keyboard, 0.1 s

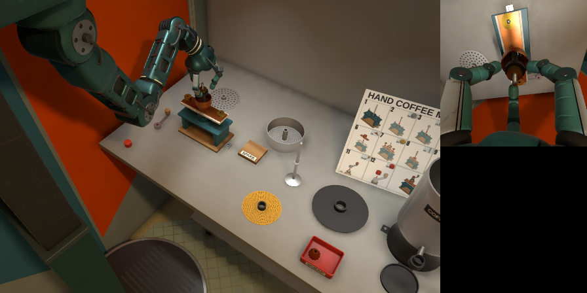R -75 796 967, 2 100 1, -98 2 -22, 45, tips 0 -31 153, 27 16 152, -26 15 153. Base. Camera 1774, -2 75 66, 100 2 0

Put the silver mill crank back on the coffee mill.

> r3
